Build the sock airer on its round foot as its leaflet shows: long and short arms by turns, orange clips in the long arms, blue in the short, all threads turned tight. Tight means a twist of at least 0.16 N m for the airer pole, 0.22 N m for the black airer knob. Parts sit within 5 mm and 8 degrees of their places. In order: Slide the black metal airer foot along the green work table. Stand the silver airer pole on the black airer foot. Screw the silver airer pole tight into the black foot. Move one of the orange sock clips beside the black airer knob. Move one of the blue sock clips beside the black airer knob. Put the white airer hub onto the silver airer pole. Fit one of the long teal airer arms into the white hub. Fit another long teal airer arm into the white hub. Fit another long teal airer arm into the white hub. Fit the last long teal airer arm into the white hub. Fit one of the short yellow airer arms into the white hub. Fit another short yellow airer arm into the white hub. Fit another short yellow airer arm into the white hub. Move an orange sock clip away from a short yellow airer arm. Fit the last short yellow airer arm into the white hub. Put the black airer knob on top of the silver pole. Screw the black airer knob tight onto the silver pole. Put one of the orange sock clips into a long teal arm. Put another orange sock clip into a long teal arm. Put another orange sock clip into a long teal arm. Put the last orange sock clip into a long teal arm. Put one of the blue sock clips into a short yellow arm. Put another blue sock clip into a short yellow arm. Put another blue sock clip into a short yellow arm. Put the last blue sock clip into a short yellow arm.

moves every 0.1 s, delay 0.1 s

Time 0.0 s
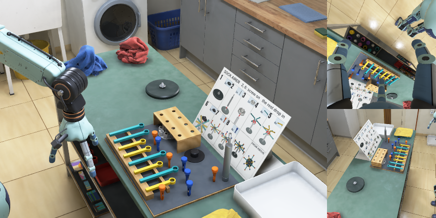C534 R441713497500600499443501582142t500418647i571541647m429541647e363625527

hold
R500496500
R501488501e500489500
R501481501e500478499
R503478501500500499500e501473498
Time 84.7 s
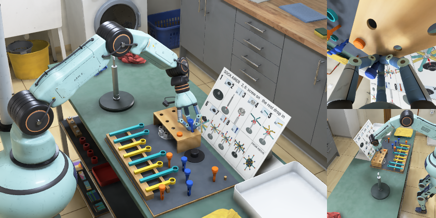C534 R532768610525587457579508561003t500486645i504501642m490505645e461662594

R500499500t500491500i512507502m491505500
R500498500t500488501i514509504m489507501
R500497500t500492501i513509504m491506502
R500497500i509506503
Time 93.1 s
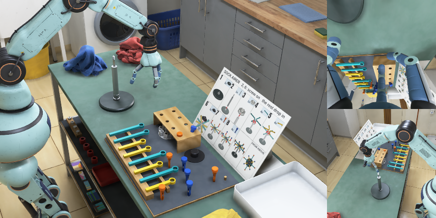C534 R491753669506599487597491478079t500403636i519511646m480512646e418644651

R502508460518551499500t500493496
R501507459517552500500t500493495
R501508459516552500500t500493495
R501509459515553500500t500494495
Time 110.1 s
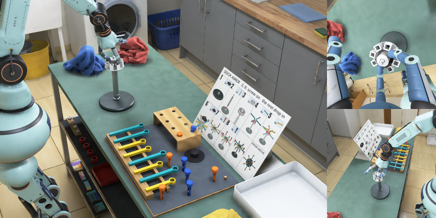C534 R447730690518594529455535417085t500407641i526512648m472511648e377616639

Rt500535509i500501500m501502500
Rt500534506i498500501m507500500
Rt500526501i496499501m510498500
Rt500520498i498499501m510497500
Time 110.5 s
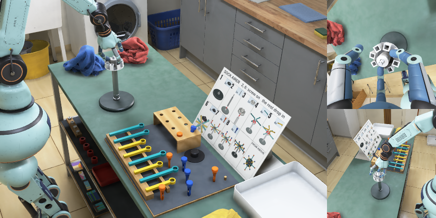C534 R447730690518594529455535417060t500448653i528514648m473513648e377616639

Rt500515496i499500499m502499499
Rt500512495m498500499
Ri499501498m495501498
Rt500504498m494501498
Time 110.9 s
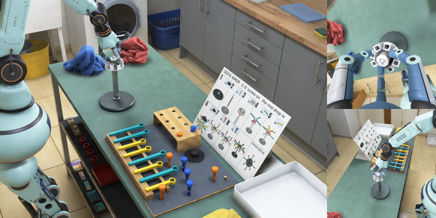C534 R447730690518594529455535417043t500467648i526513647m475512648e377616639

R500498500t500507499i494498499m505499499
R500488500499500501500i495498500m506500500
R500479497497498502500t500506500m505500500
R501478488494486499500t500501500i499500500
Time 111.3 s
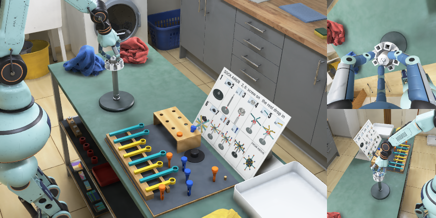C534 R447726690517594528455533417035t500475647i521512647m477513646e376615638

R503482478491471495500t500504499i494497498m505497498
R504490471490460492500t500501500i499500500m502499500
R504499467490455491500t500504499i495497498m505497499
R504504467491452491500t500508497i491495496m509495497
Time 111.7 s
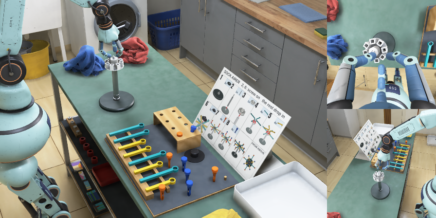C534 R448720680514596523501523403028t500477646i518511646m480511646e372614635

R504508468491451492500t500499501i502501501m499501501
R504512469491452492500t500497501
R504516468491451492500m495503502
R504521469491450493500
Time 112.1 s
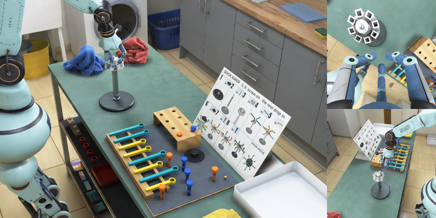C534 R450724665510598519568507427027t500478646i518511646m481511646e374614634

R504525470492450494500
R504525471493451495500
R504525473493451495500
R504526473493450495500
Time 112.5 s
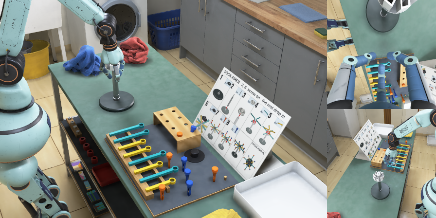C534 R451735652506599514600495494030t500477646i520511647m480511646e381616633

R503526473494450496500
R503525473494450497500
R503526473495449498500
R504526473495450498500
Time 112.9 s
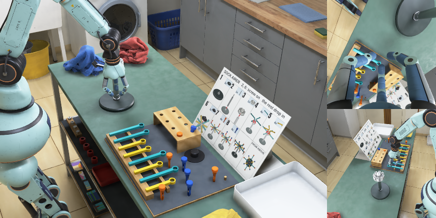C534 R453746640502600509576493565030t500477646i520511647m480511646e391620632

R504526472496450498500
R503525473496450500500
R503525473497450500500
R503527475498450501500
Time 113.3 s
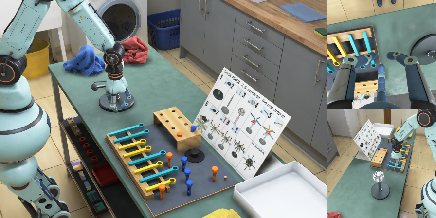C534 R454757628498600503510497599030t500477646i520511647m480511646e401625629

R503528478497453501500
R502528485497469502500
R501524492497489502500
R500515497
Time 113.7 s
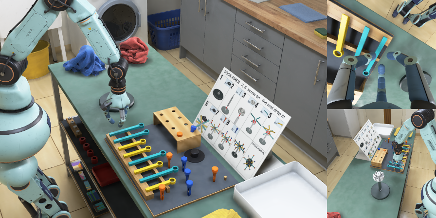C534 R455770619494600498456499590030t500477646i520511647m480511646e411633625

hold
hold
hold
hold
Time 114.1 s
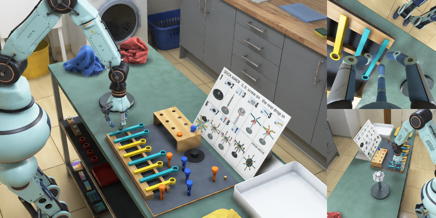C534 R455772619494600497456500590030t500477646i520511647m480511646e414635625

R501505499499499500500
R501511499
R501512499
R501511500
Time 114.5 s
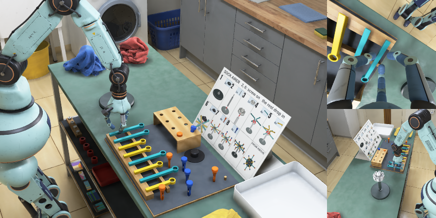C534 R455775619494600496455500589030t500477646i520511647m480511646e416637626

R500508500
R500506500
hold
hold
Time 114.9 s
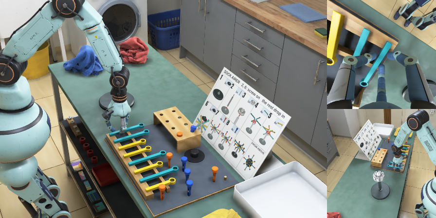C534 R456778619494600496455500589030t500477646i520511647m480511646e418639625

hold
Rt500506501i497498500m503498500
Rt500509498
Rt500509498
Rt500511496
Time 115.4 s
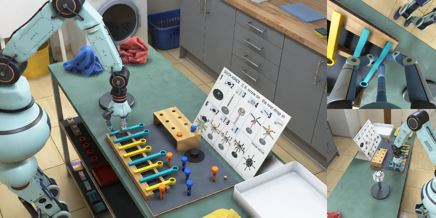C534 R456778619494600496455500589023t500483646i518510647m482510646e418639625

Ri498498499m502499500
Ri497497499m502497500
Ri496495498m503495499
Ri495494498m503493499
Ri494492497m503491498
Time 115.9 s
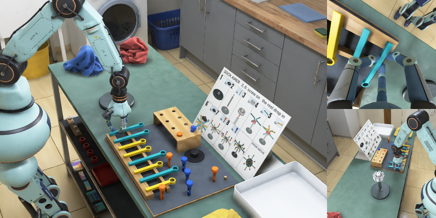C534 R456778618494600496455501589021t500486646i517511647m483512647e418639625

Ri495492496m503490497
hold
hold
R500490500
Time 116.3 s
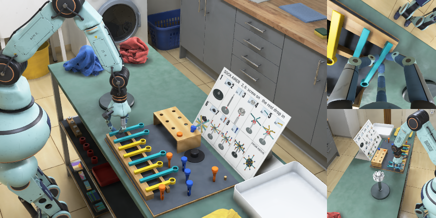C534 R456778619494600496455500589020t500485646i516509646m483509647e418639625

R500479501
R499471503500500499500
R499468507500498499500
R498461514501493500500
